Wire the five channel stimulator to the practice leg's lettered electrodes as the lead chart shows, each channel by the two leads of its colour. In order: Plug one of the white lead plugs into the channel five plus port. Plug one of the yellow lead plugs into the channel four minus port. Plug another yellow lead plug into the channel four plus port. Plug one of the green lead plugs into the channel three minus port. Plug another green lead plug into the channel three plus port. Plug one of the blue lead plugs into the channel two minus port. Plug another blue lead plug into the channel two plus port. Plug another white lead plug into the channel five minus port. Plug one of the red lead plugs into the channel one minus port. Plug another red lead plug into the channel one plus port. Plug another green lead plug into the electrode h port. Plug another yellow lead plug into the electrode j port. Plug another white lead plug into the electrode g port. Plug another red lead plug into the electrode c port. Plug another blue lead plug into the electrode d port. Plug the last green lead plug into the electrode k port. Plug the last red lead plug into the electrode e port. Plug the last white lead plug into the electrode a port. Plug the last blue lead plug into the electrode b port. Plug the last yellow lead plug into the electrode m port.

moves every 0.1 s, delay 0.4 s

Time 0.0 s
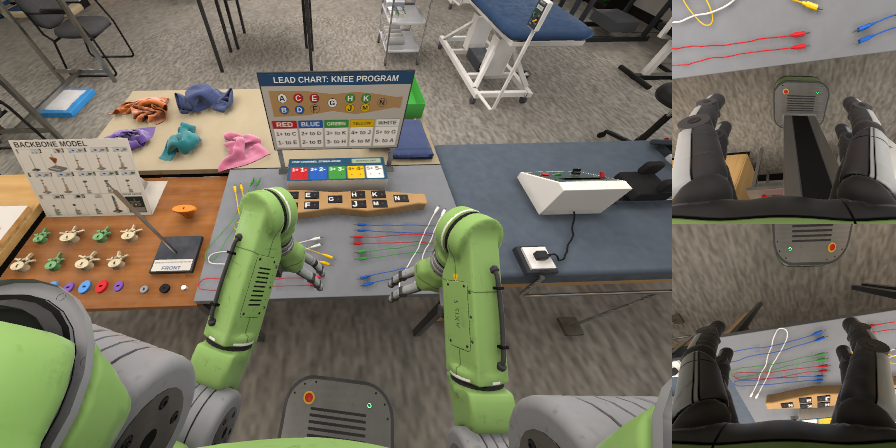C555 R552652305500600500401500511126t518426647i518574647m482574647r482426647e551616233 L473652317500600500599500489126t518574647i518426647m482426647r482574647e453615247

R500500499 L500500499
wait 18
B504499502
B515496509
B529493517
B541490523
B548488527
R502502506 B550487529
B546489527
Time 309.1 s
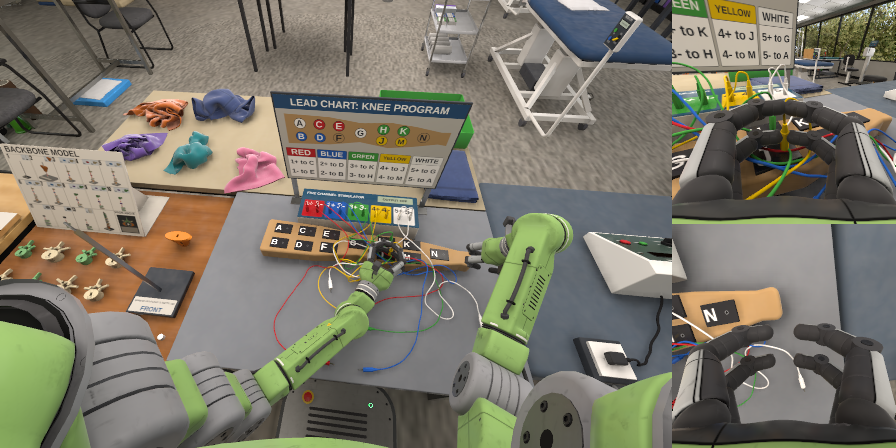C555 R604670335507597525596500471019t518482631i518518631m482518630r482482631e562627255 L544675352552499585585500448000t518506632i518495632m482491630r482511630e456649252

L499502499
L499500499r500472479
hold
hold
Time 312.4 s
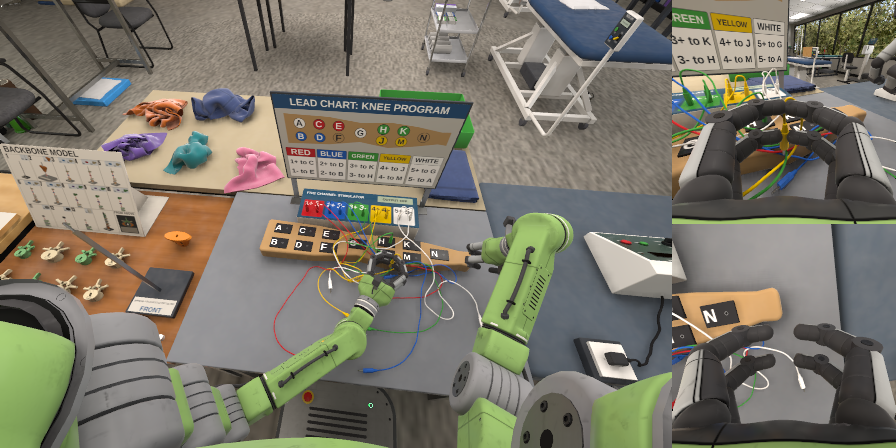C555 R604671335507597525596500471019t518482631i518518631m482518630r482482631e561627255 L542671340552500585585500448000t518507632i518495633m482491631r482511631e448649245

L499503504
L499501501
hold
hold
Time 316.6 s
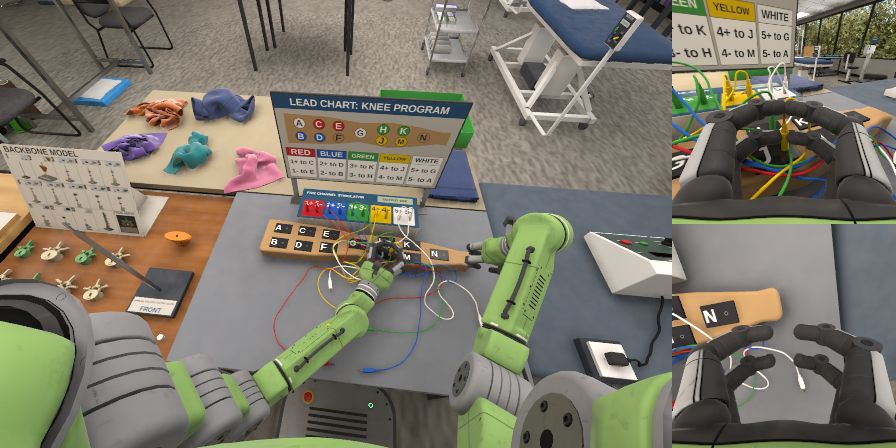C555 R604671335507597525596500471019t518482631i518518631m482518630r482482631e561627255 L543675351552500585585500448000t518506632i518495632m482491630r482511630e455649251

L499487499t500479482i500530472m500527478r500472478
L499488499
L498491498t500480484i500529475m500526480r500474481
L498488497t500484487i500524481m500521485r500479486
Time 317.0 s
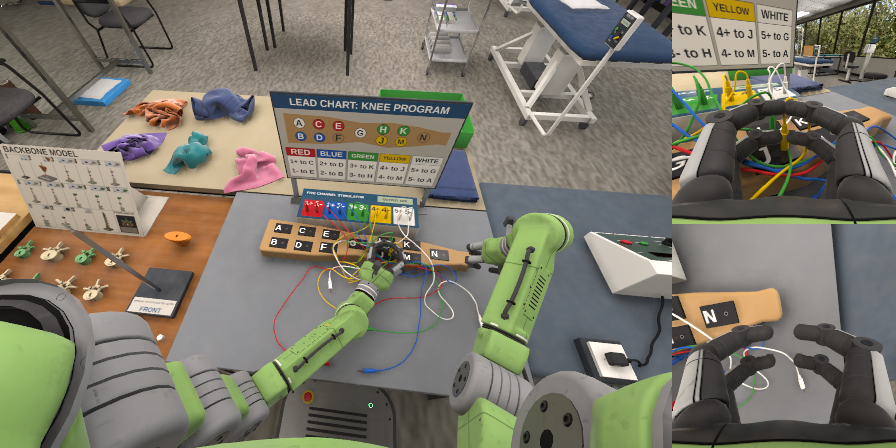C555 R604671335507597525596500471019t518482631i518518631m482518630r482482631e561627254 L543675351552501585585500448000t518506632i518495632m482491630r482511630e455649250

L497486497t500487490i500519486m500516490r500484490
L497484497t500489492i500517488m500514492r500486492
L498484498
L500484500m500514491
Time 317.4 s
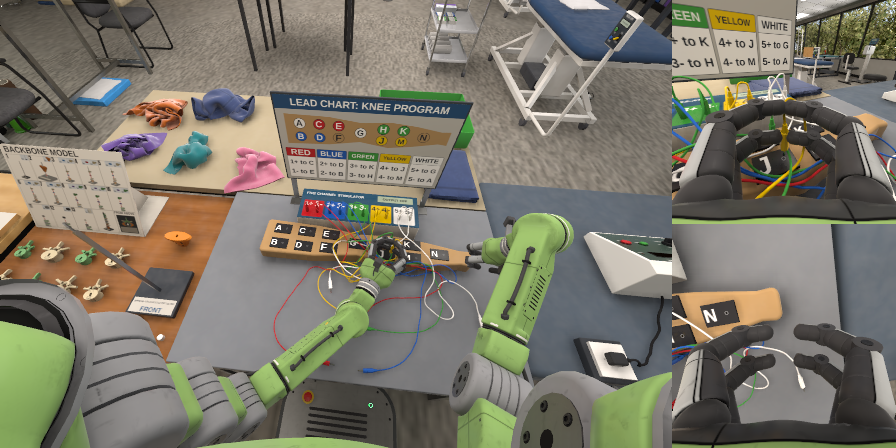C555 R604670335507597525596500471019t518482631i518518631m482518630r482482631e561627255 L543670351552500585585500448000t518506632i518495632m482491630r482511630e454649249

L501487502
L501494501
hold
hold
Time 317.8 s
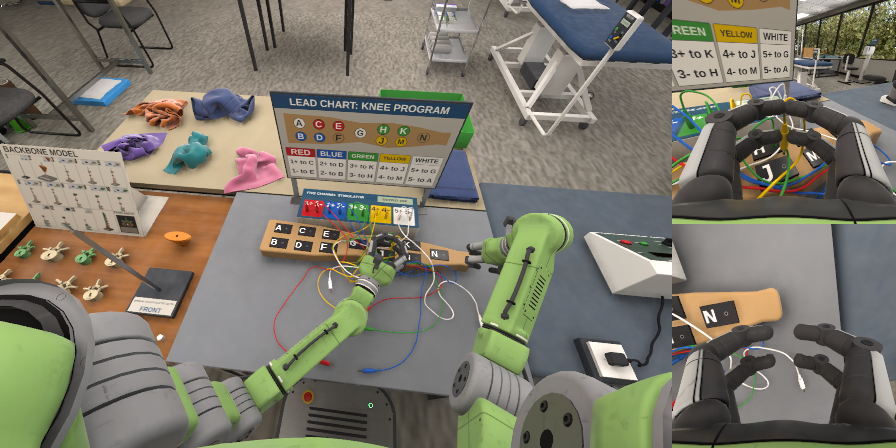C555 R604671335507597525596500471019t518482631i518518631m482518630r482482631e561627254 L543664350552501585585500448000t518506632i518495633m482491631r482511631e452649247

hold
hold
hold
hold
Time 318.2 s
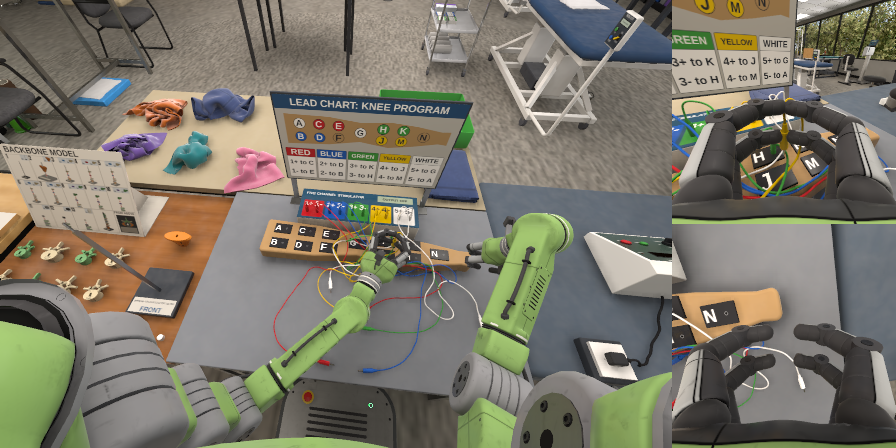C555 R604671335507597525596500471019t518482631i518518631m482518630r482482631e561627255 L543661351552500585585500448000t518506632i518495633m482491631r482511631e452649248

hold
hold
hold
hold
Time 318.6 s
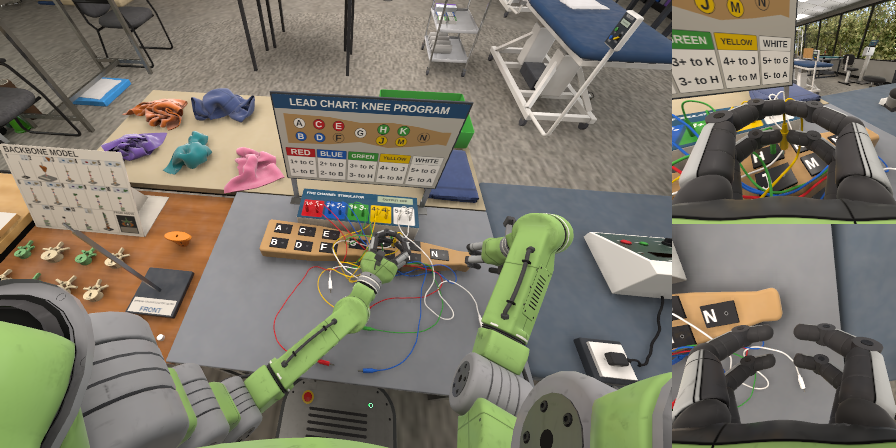C555 R604671335507597525596500471019t518482631i518518631m482518630r482482631e561627255 L543661350552500585585500448000t518506632i518495633m482491631r482511631e452649248

hold
hold
hold
hold
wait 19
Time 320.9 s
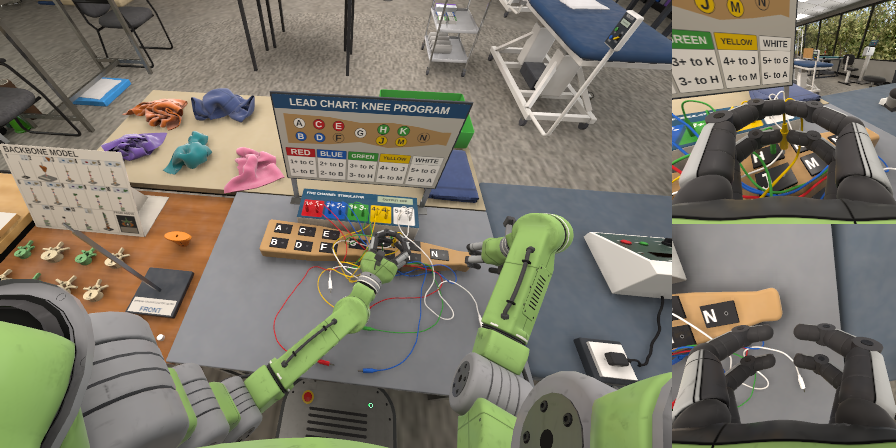C555 R604671335507597525596500471019t518482631i518518631m482518630r482482631e561627255 L543661350552500585585500448000t518506632i518495633m482491631r482511631e452649248

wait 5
L502505501
L505511502
L505513502
L503513500
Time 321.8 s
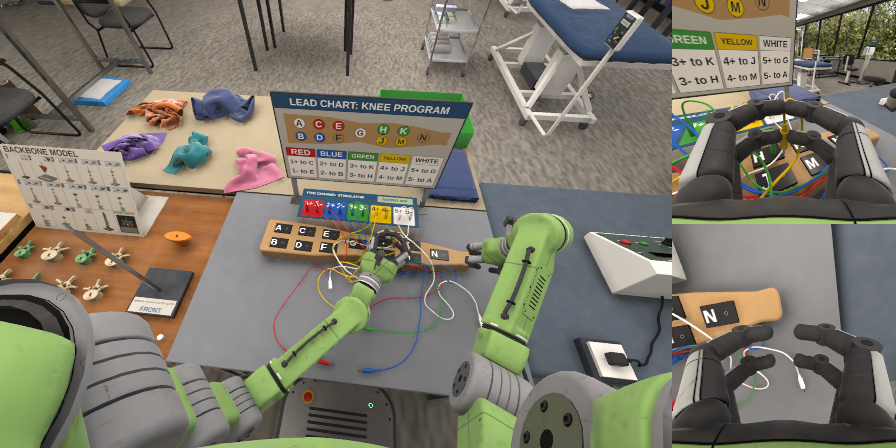C555 R604671335507597525596500471019t518482631i518518631m482518630r482482631e561627255 L543661350552500585585500448000t518506632i518495633m482491631r482511631e452649248

L499512499
L496510498
L495507498
L495504498
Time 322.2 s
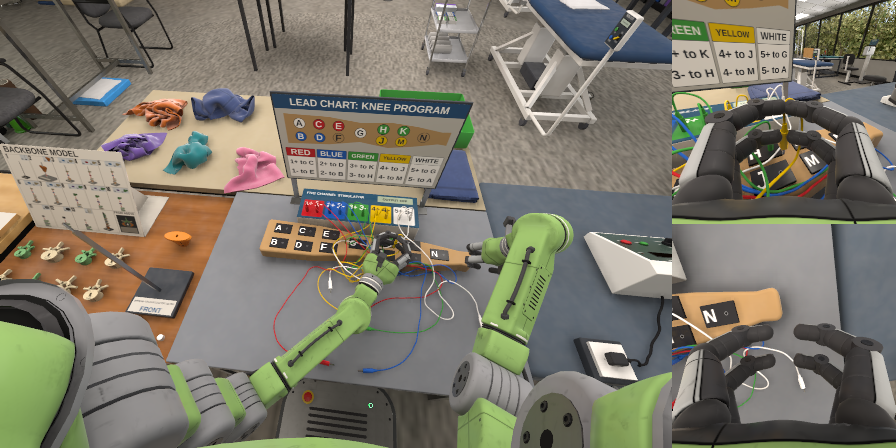C555 R604671335507597525596500471019t518482631i518518631m482518630r482482631e561627254 L545665351552500585585500448000t518506632i518495633m482491631r482511631e454649249

L496501499
hold
hold
hold
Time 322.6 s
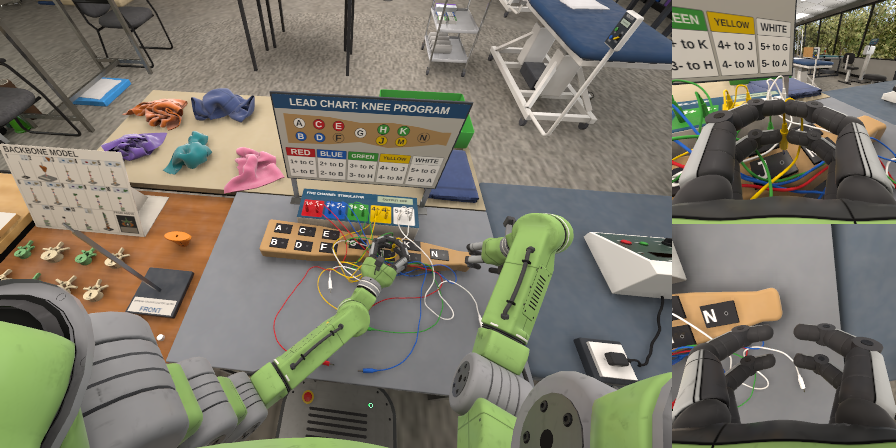C555 R604671335507597525596500471019t518482631i518518631m482518630r482482631e561627255 L544670351552500585585500448000t518506632i518495633m482491631r482511631e454649250

hold
L499501498
L498502498
L498503498
L499502499
L500502499
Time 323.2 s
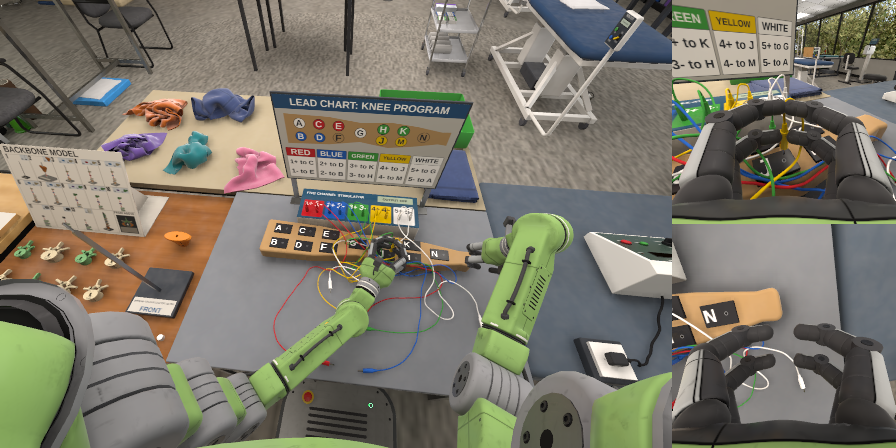C555 R604671335507597525596500471019t518482631i518518631m482518630r482482631e561627255 L543670351552500585585500448000t518506632i518495633m482491631r482511631e454649249

L499502499
L499502499
L499502499
hold
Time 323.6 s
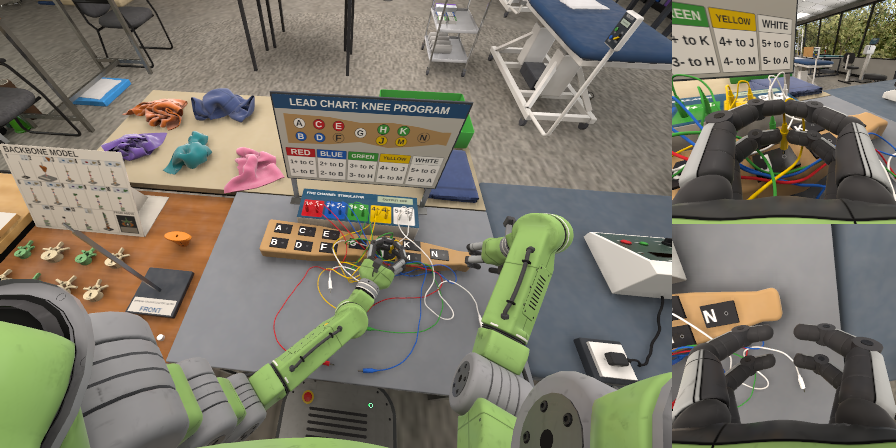C555 R604671335507597525596500471019t518482631i518518631m482518630r482482631e561627255 L543671351552500585585500448000t518506632i518495633m482491631r482511631e454649249

L499501499
L500501500
L499501500
L499501499
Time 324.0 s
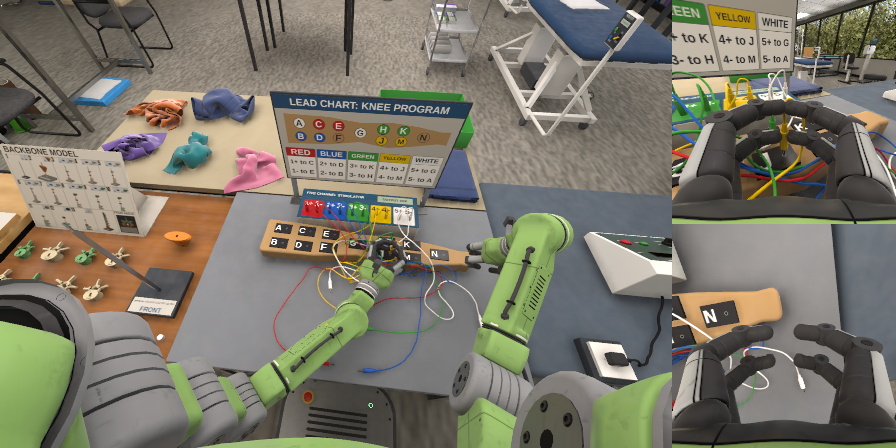C555 R604671335507597525596500471019t518482631i518518631m482518630r482482631e561627255 L543672350552500585585500448000t518506632i518495633m482491631r482511631e454649249

L499502499
Lt500486490i500520485m500517489r500483489
L499502499t500487491i500519486m500516490r500484490
L499503499t500486489i500522483m500519487r500481488
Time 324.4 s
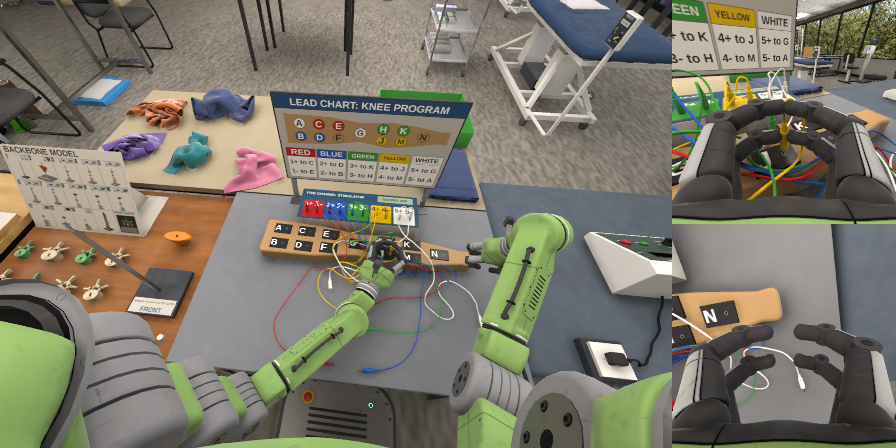C555 R604671335507597525596500471019t518482631i518518631m482518630r482482631e561627255 L543673351552500585585500448000t518506632i518495633m482491631r482511631e454649250

Lt500484487i500524480m500521484r500479485
Lt500482485i500526478m500524482r500477483
Lt500481484i500528475m500526480r500474481
Lt500479482i500530472m500528477r500472478
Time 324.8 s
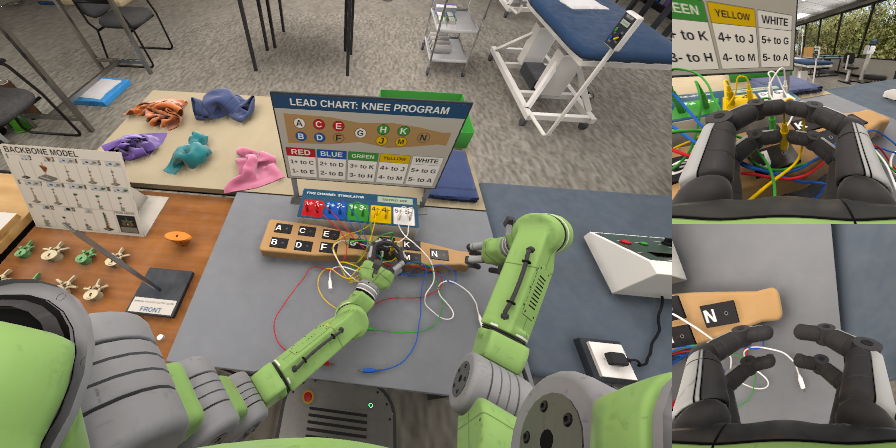C555 R604671335507597525596500471019t518482631i518518631m482518630r482482631e561627255 L543673351552500585585500448000t518506632i518495633m482491631r482511631e454649250

hold
L498504498
L498508497
L497511497
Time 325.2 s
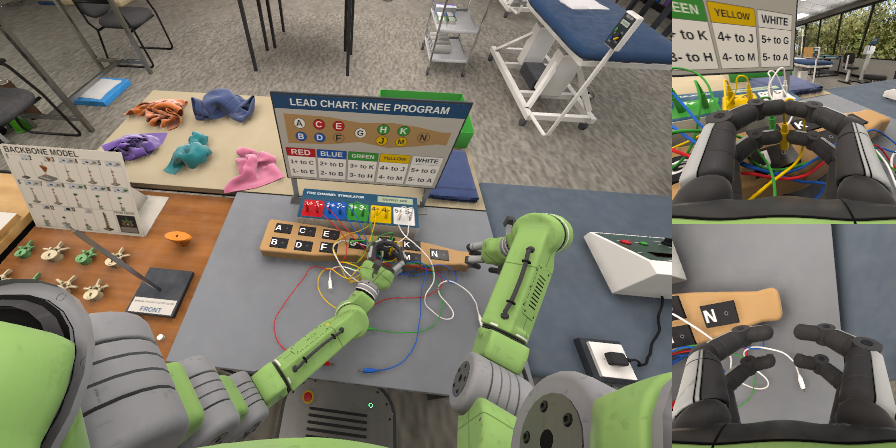C555 R604671335507597525596500471019t518482631i518518631m482518630r482482631e561627255 L543673351552500585585500448000t518506632i518495632m482491631r482511631e455649250

L497511497
L497513497
L497514497
L497512497
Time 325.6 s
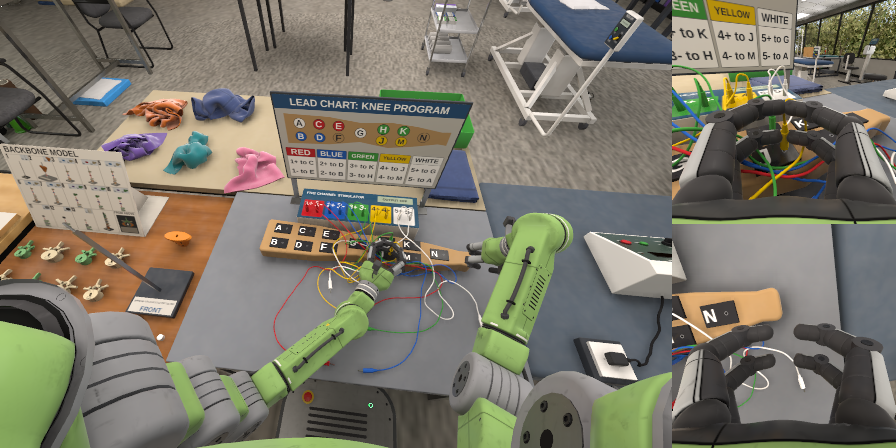C555 R604671335507597525596500471019t518482631i518518631m482518630r482482631e561627255 L543674351552500585585500448000t518506632i518495632m482491631r482511631e455649250

hold
L497508497
L498503498
L498499499
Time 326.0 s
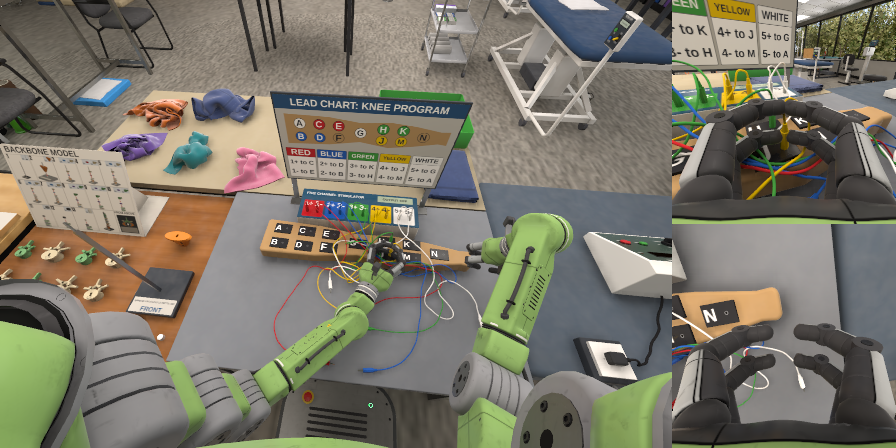C555 R604671335507597525596500471019t518482631i518518631m482518630r482482631e561627255 L543676351552499585585500448000t518506632i518495632m482491630r482511631e456649251

L499497499
hold
L499497498
Lt500481484i500529475m500525480r500474481
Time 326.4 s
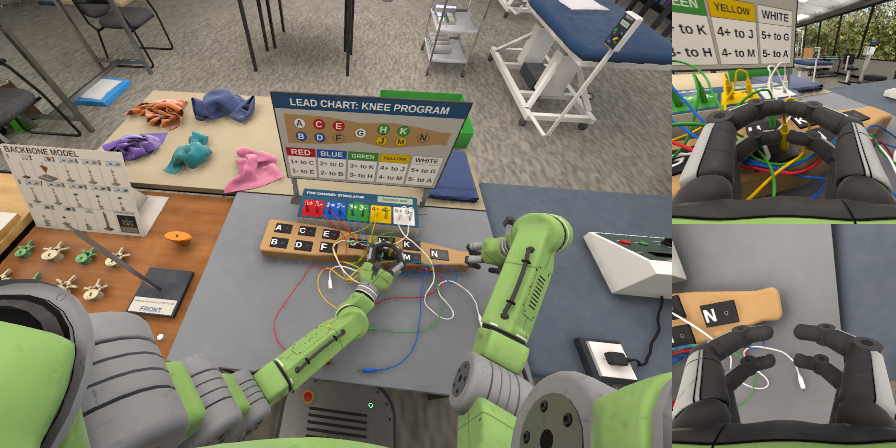C555 R604671335507597525596500471019t518482631i518518631m482518630r482482631e561627255 L543676351552500585585500448000t518506632i518495632m482491631r482511631e455649251

Lt500479482i500531472m500527477r500472478
L499497499
hold
hold
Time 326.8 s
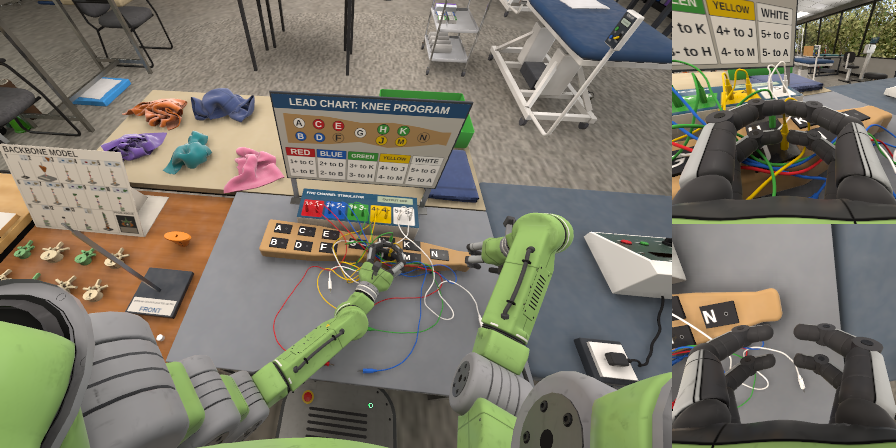C555 R604671335507597525596500471019t518482631i518518631m482518630r482482631e561627254 L543676350552501585585500448000t518506632i518495632m482491631r482511631e455649250

L499498499t500482484i500527475m500525480r500475480
L499499498t500493491i500513487m500513490r500486490
Lt500506497i500495496m500497498r500501498
Lt500511499i500487499m500491500r500507500
L498500499t500511500i500486500m500491500r500508500
L498501499t500507501i500490501m500492501r500507501
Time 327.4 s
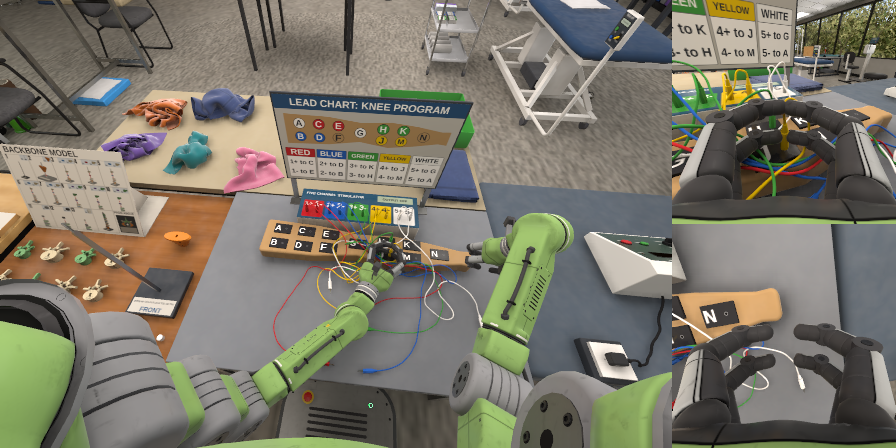C555 R604671335507597525596500471019t518482631i518518631m482518630r482482631e561627254 L543676350552500585585500448000t518506632i518495632m482491631r482511631e455649250

L497501497t500502500i500497500m500497500r500502500
L495500493
L492497487t500499500m500500501r500499500
L489493481
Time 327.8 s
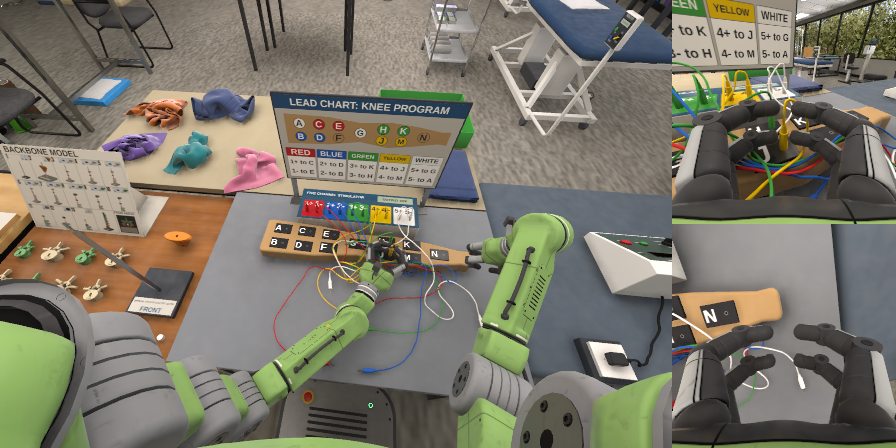C555 R604671335507597525596500471019t518482631i518518631m482518630r482482631e561627255 L543675350552500585585500448015t518516630i518485630m482485630r482516630e455649250

L484492475m500501500
L482491471
L480490469
L480488471
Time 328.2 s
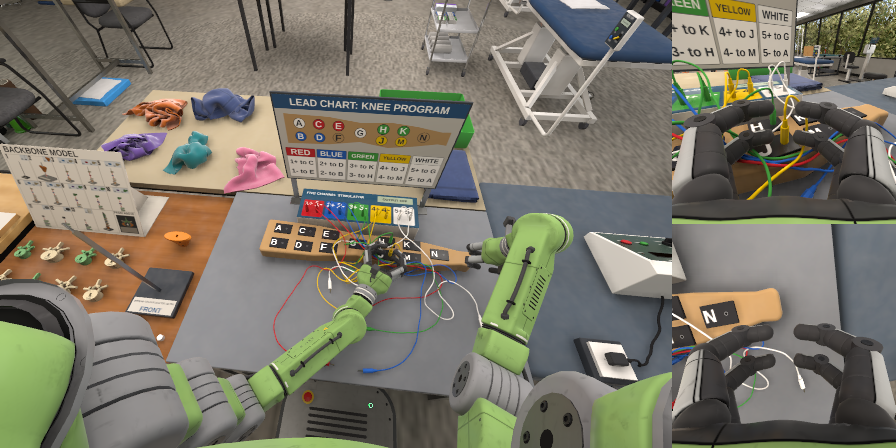C555 R604671335507597525596500471019t518482631i518518631m482518630r482482631e561627254 L541675348552500585585500448020t518518630i518482630m482482630r482518630e452649248

L478483486500499499500
R498498499 L475479504497497498500
R492493499 L469481515491491495500
R484487500499499500500 L464486519485486493500
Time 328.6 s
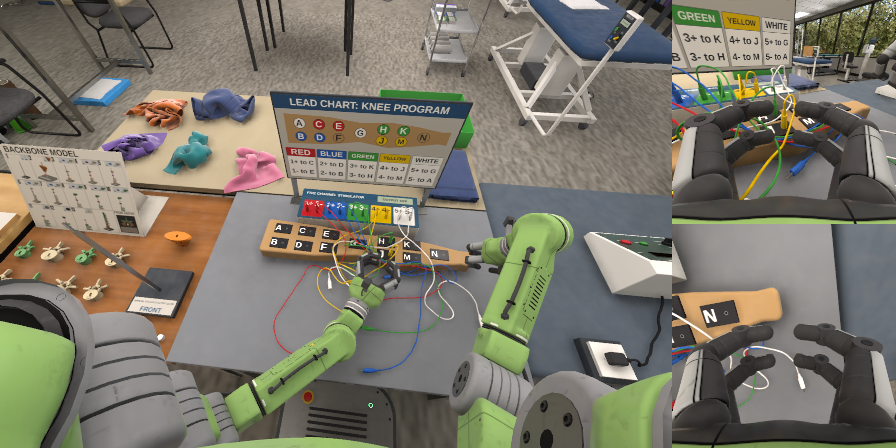C555 R604671335507597525596500471019t518482631i518518631m482518630r482482631e561627255 L534672337552501585585500448019t518517630i518482630m482482630r482518630e442648241

R470486500498497500500 L461491519480481491500
R456489500497496500500 L461494518477478490500
R444494500496495501500 L462498516475478490500e511504504
R438498500496494501500 L464499516474478490500e518506508
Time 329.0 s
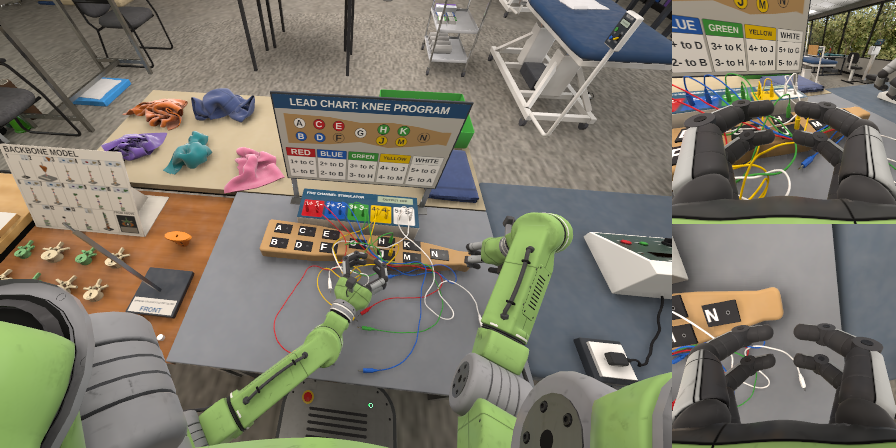C555 R603669335507597525596500471019t518482631i518518631m482518630r482482631e561627254 L524665336548505588588494453019t518517630i518482630m482482630r482518630e435646234

R436502500495493501500 L465500514474477490500e523507514
R436505500495493501500 L465499513474477490500e527505520
R436508501495493502500 L465501513474477490500e530505527
R435509501495493502500 L465501513474477490500e531503534
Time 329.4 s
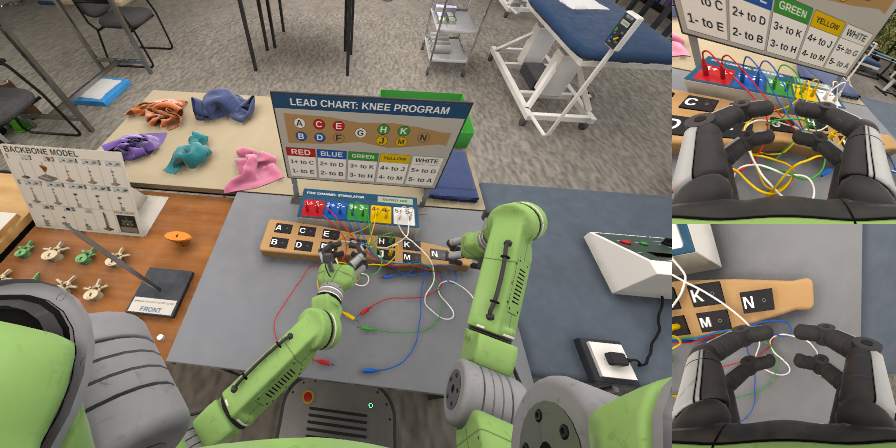C555 R586665335506597522597499476019t518482631i518518631m482518630r482482631e557624252 L507662344524529593595471485019t518517630i518482630m482482630r482518630e436645233

R435511501495493502500 L464502511473477490500e529501540
R436513500495494501500 L463501510473476490500e526498547
R436514500495494501500 L462502509474476490500e520495551
R436515500495493502500 L462502509474476490500e513491554
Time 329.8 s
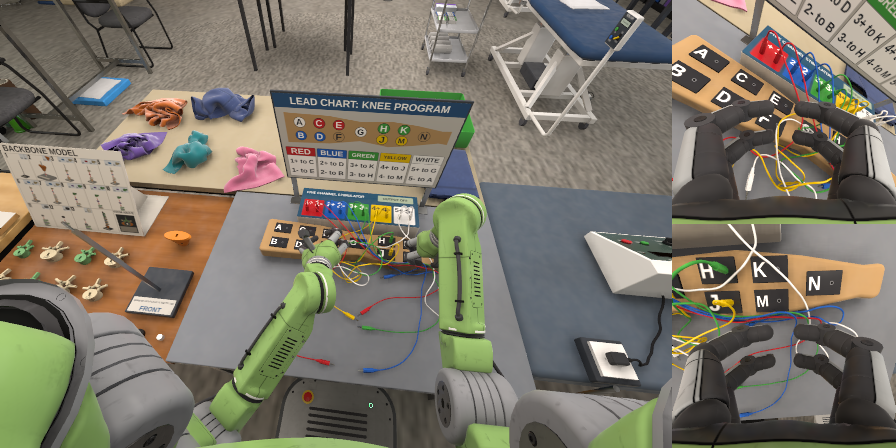C555 R559666336504599515599498486019t518482631i518518631m482518630r482482631e552623251 L491663350503559581587459527019t518517630i518482630m482482630r482518630e447647239

R437518500495493502500 L461504507473477490500e506488555
R439520501496494502500 L459504506474477490500
R444522500497495502500 L460504504476478491500
R452522500497496501500 L462505502479481492500
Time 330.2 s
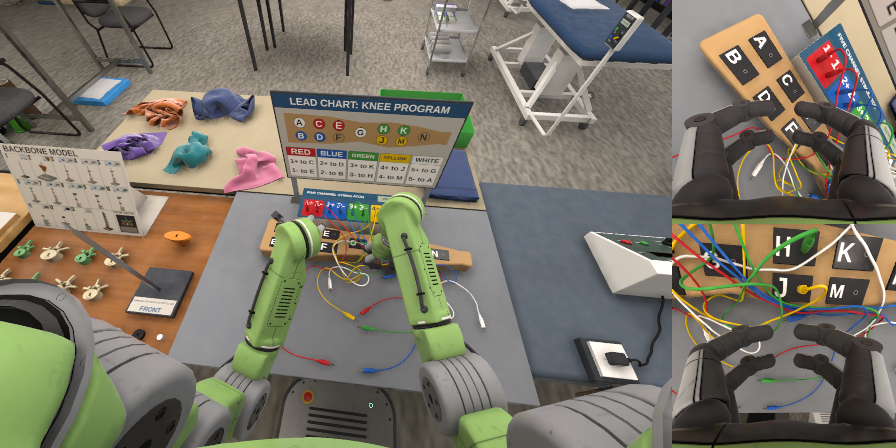C555 R532672336503600508600498495019t518482631i518518631m482518630r482482631e547622256 L476665353492585552566465567019t518517630i518482630m482482630r482518630e456647257

R465521499498497501500 L468505497485486494500
R477518499 L474505492491492497500
R489512498 L485502492496496499500
R497504499
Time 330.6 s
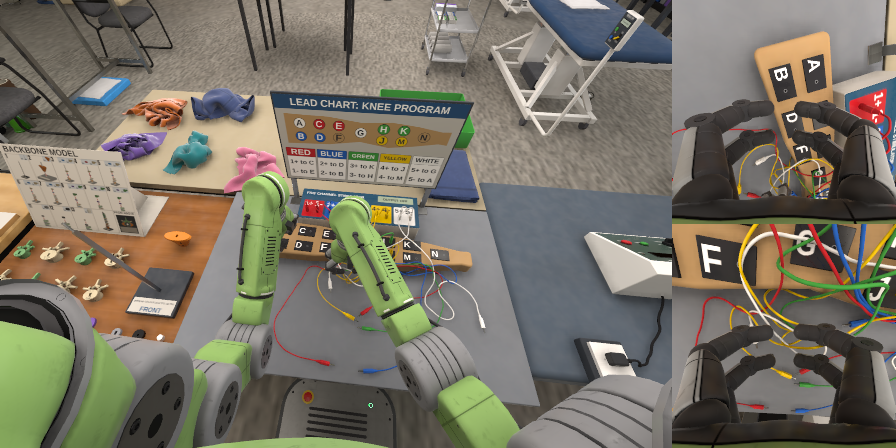C555 R507681336501600502600499504019t518482631i518518631m482518630r482482631e539621264 L460668355495599516537487592019t518517630i518482630m482482630r482518630e456641276

L501499498
R501500500
hold
R500502497506499501500e505510488
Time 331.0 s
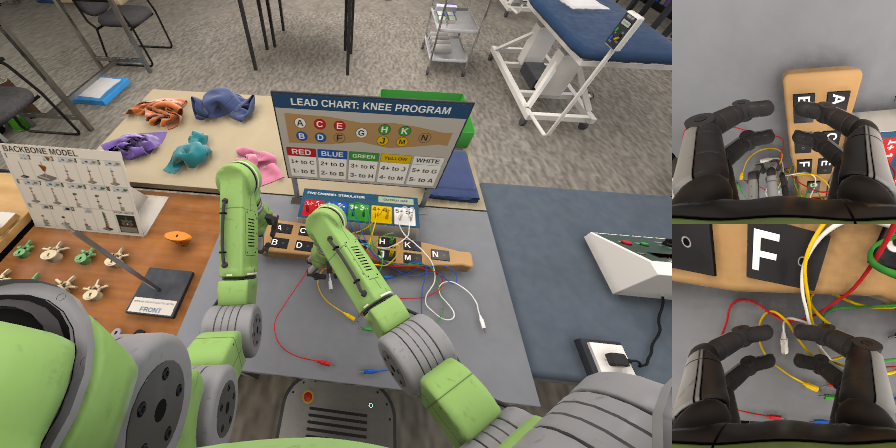C555 R496688335501600499600499507019t518482631i518518631m482518630r482482631e534622268 L449670352501600500523499597019t518517630i518482630m482482630r482518630e452636280

R500503494513499501500
R502505491517498501500
R502504492518498502500
R502506493518498502500 L501499499
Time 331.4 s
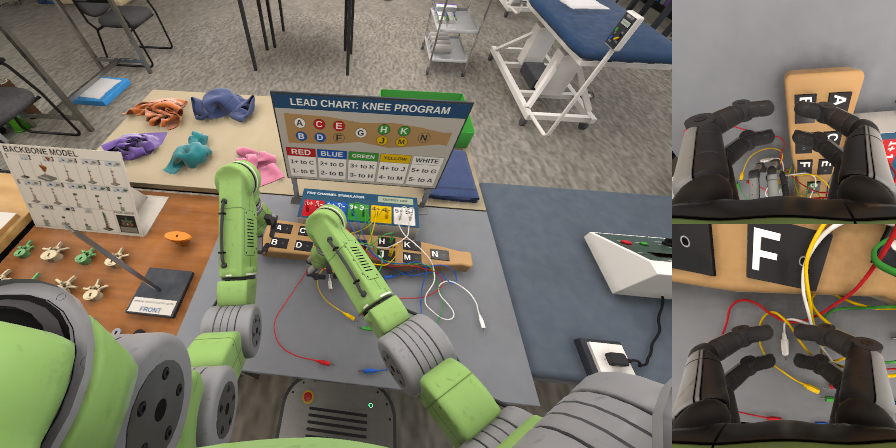C555 R496689336500600500600500507019t518482631i518518631m482518630r482482631e534622269 L449670352500600500523500597019t518517630i518482630m482482630r482518630e452636280

R501506494517498502500
R501509495512498501500
R500512498
R500512499
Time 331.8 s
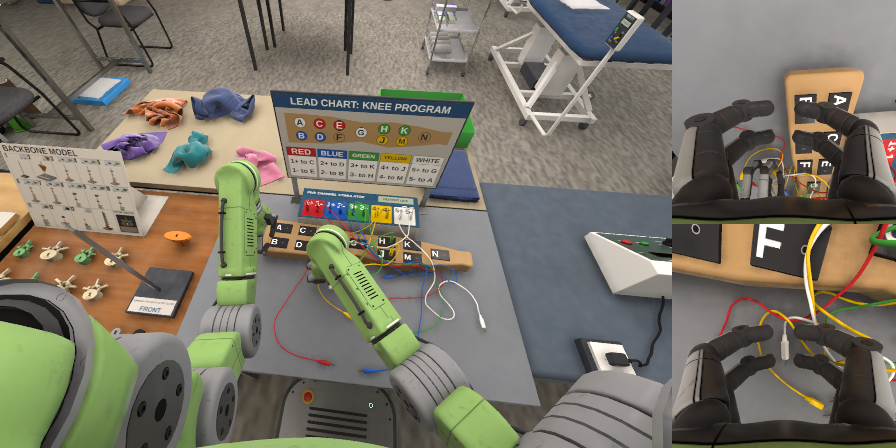C555 R496690334498598521600500509019t518482631i518518631m482518630r482482631e540629256 L449670352500600500523500597019t518517630i518482630m482482630r482518630e452635281

R500509500
R500505501
R500503503
hold
